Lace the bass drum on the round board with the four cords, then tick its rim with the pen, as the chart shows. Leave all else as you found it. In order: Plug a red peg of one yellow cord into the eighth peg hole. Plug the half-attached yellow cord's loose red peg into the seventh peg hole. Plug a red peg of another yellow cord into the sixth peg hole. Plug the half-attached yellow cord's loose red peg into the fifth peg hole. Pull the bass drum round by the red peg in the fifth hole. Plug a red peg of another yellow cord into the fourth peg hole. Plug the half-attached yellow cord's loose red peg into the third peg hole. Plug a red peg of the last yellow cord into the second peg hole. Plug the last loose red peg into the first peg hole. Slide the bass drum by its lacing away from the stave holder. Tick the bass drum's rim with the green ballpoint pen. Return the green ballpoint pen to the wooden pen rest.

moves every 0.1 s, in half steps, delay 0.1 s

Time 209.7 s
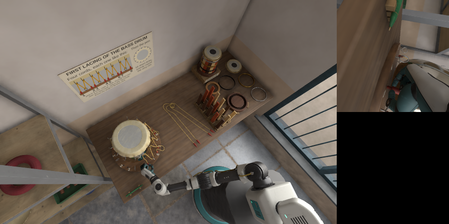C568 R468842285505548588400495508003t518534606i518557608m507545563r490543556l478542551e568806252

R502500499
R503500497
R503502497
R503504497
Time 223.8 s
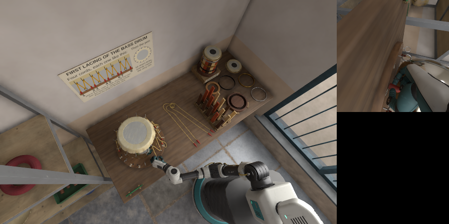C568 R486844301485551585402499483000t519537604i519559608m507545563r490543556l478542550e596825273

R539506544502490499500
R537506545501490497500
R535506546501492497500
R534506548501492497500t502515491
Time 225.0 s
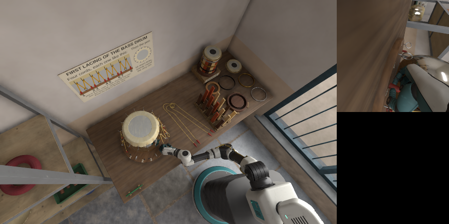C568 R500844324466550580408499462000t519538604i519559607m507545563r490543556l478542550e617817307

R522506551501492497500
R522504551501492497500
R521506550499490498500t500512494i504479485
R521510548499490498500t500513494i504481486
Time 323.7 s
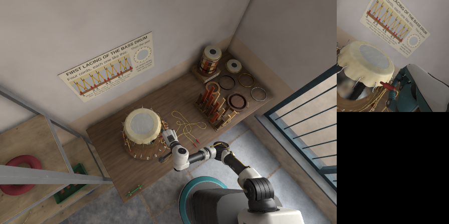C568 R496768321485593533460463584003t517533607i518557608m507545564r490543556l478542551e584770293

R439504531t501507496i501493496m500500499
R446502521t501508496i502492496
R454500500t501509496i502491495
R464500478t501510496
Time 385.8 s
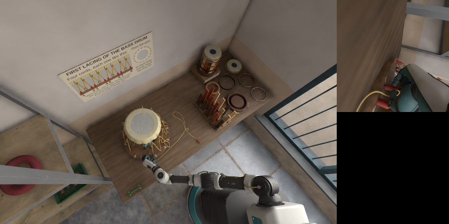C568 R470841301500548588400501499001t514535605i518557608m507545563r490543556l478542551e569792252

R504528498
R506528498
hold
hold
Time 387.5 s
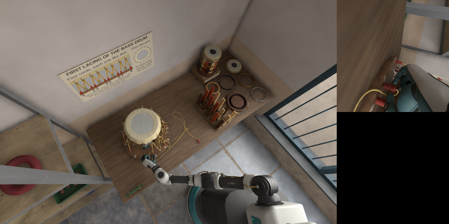C568 R471838301500548588400502499014t519526607i518565608m507544573r490540564l478539559e571794252

R504478498t498503500
R504484498t499502500
hold
hold
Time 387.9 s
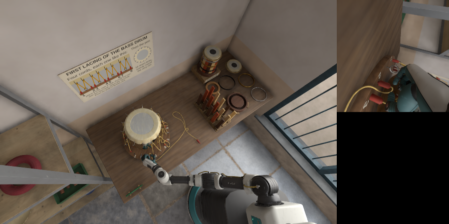C568 R471835301500548588400502499010t517529607i518564608m507544574r490540566l478540559e572795252

hold
Rt500504500i500495500
hold
Ri500495500
Rt500503500i501495500
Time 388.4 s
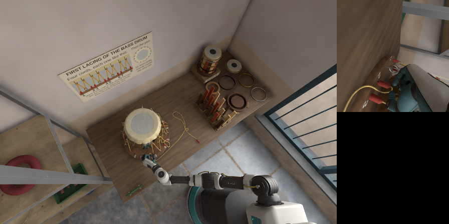C568 R471835301500548588400502499004t517533607i518560608m507544574r490540566l478540559e572795251

Ri501495500
Rt500498500i501495500
Rt500496500i500495500
Ri500495499
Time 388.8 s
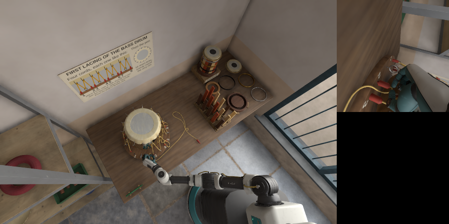C568 R471835301500548588400502499002t517533607i519554608m507544574r490540566l478540559e572795251

Ri500495499
Ri501495499
Rt500503499i500498499
Rt501511496i502493495m500500498r500500498l501500498
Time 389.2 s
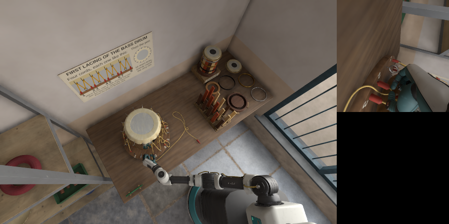C568 R471835301500548588400502499000t517531607i519549608m507544574r490540566l478540559e572795251

Rt500505500i500498499m499500501r500500501l501499500
Rt500504501r500500501
Rt501505497i502494496m500500501r500500501
R503496497t502514492i503486490m500500497r500500497l500501498
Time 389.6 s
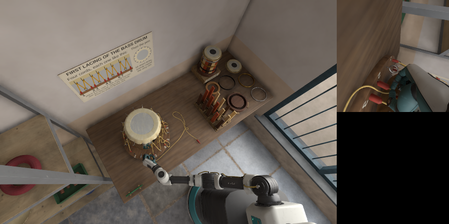C568 R471835301500548588400502499000t517536607i519549608m506544574r490540566l479539559e572795251

Rt503521486i505480483l501500497
Rt503521486m500500497r500500497l501500497
R502498499t503522486m500500497r500500497l501500498
R502502499m500500497r500500497l500500498
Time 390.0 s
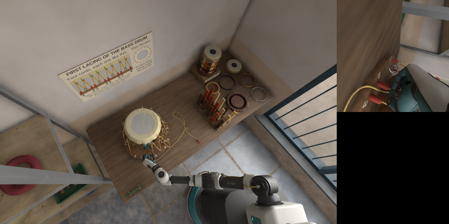C568 R471835301500548588400502499000t517536607i520548607m506544570r490540562l479539556e572795251

R504504498t503522485m500500497l500500498
R504508498m500500497r500500497l500500498
R504512498m500500497l500501498
R504516498m500500497r500501497l500501498
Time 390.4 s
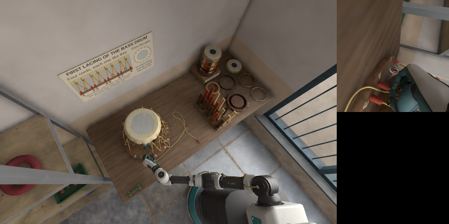C568 R471836301500548588400501499000t517537607i520548607m506544566r490540559l479539553e571794251

R504518500m500500497l500501498
R506522499m500501498
R506522499m500501498r499501499l500501499
R506522499500502500500
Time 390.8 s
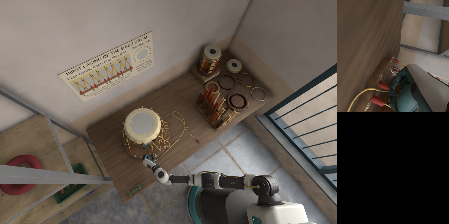C568 R470837301500548588400501499000t517537607i520548607m506545563r490541557l479541552e571794252

R506526499r499501499l500501499
R508530499r500501499
R508534499r500502499
R508538499
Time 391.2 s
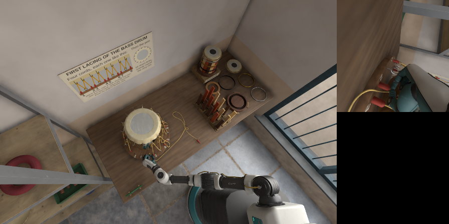C568 R470837301500547588400500500000t517537607i520548607m506545563r490542556l478542551e569793252

R497500499500500500500
hold
hold
hold
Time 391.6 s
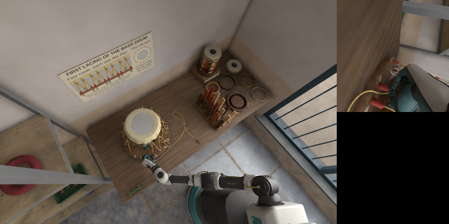C568 R469837301500548588400500500000t517537607i520548607m506545563r490543556l478542551e569793252

hold
hold
hold
R502496499
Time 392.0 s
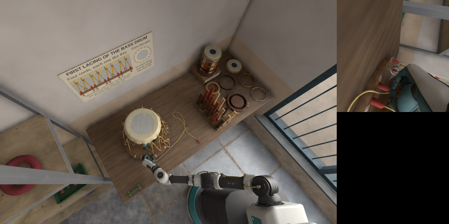C568 R469837301500547588400500500000t517537607i520548608m506545563r490543556l478542551e570793252

hold
hold
R501498497
R502496499
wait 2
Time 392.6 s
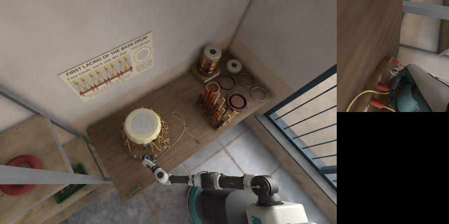C568 R469837301500547588400500500000t517537607i520548608m506545563r490543556l478542551e570793252

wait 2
R502500499t502516489i503488488m500500502r500499502l500499501
R504502498t501503496i500503496m500499507r500496504l501498505
R504502498t500493500i498515500m500499506r500498508
Rt501490501i498517500m500499508r500499505l501499507
Rt501489503i498515502r500500503
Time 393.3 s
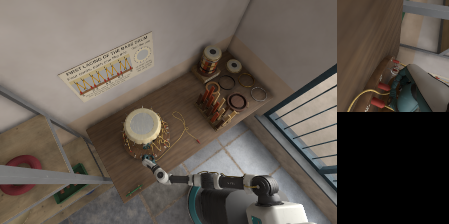C568 R470837301500547588400500500000t516535605i519557606m507544569r490540562l479540555e570793252

R501496497t501493501i499506501m500500505r500500502
Rt500499500r500500502
Ri500499500r500500502l500500501
Rr500500502
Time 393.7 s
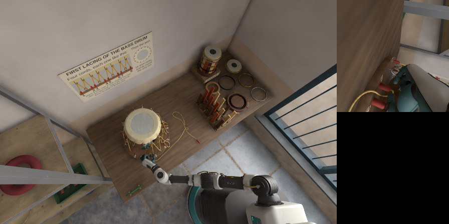C568 R470838301500547588400500500013t518527607i517566608m507544574r490540565l479539560e570793252

Rt500501500
R503494497
R502492495
R502488488
R502482480
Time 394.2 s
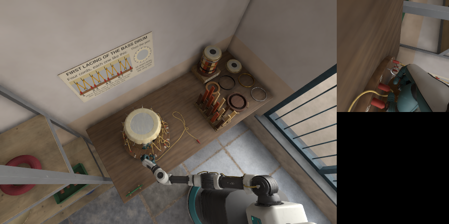C568 R470837300500547588400500500012t518528607i517566608m507544574r490540566l479539560e570793251

R502468469
R501452462
R501438458
R502434454
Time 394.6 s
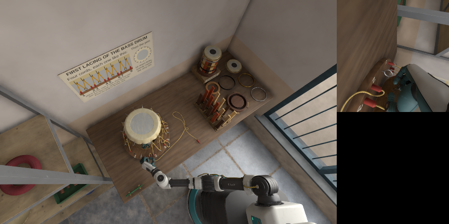C568 R469829293500547588400500500012t518528607i517566608m507544574r490540566l479539560e572795247

R503444462
R503456471
R502476484
hold
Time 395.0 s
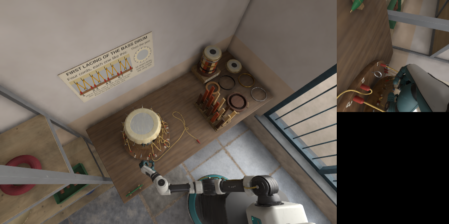C568 R470820287500547588400500500012t518528607i517566608m507544574r490540566l479539560e572796243

hold
hold
R513496501494500496500t500499500i500501500
R528498503486498493500
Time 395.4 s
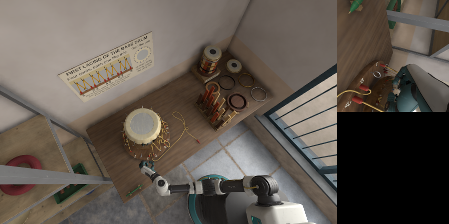C568 R470820287501548587400501500012t518528607i517566608m507544574r490540566l479539560e573796243

R546502506477496488500
R558508508469494485500
R561510511467492484500
R562510512467488484500
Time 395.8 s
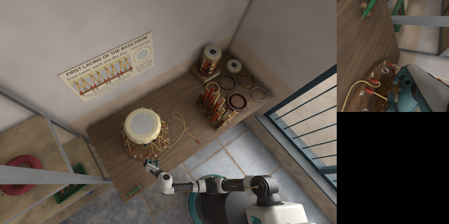C568 R480823289502564577401510495014t518527607i517567608m507544574r490540566l479539560e580801246

R564508518467488484500
R566508522469486483500
R566506526468486481500
R567506528468484481500
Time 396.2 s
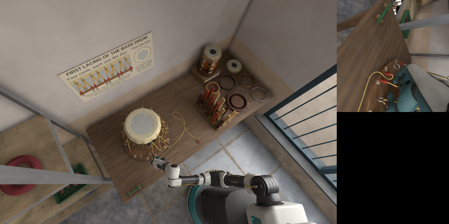C568 R494826293504579561404519481014t518527607i517567608m507544574r490540566l479539560e589804259

R565502529470484480500
R562502528472484480500
R560500528472484480500
R558502529472482480500
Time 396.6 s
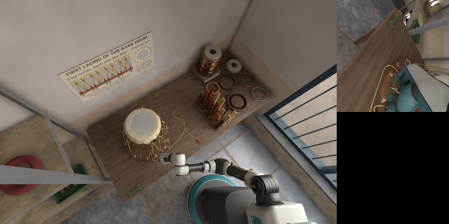C568 R506828298509589545410526465014t518527607i517567608m507544574r490540566l479539560e598800280

R557502530472484480500
R556504534469486479500
R554506540469488479500
R555508546468490481500
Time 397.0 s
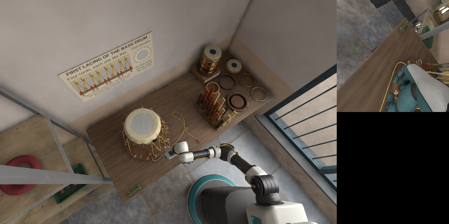C568 R518829304518594528420530449014t518527607i517567608m507544574r490540566l479539560e606788301

R559510555466492482500
R565508564463494485500
R573506569462496488500
R583506571461498491500
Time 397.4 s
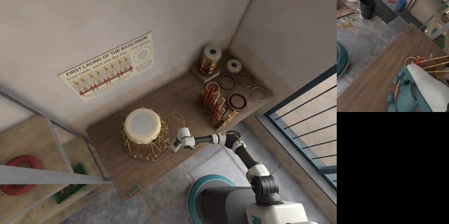C568 R531832315528596506427525437014t518527607i517567608m507544574r490540566l479539560e612769316

R592506567463500494500
R598504560463504496500
R604502549467506499500
R607500541469508498500
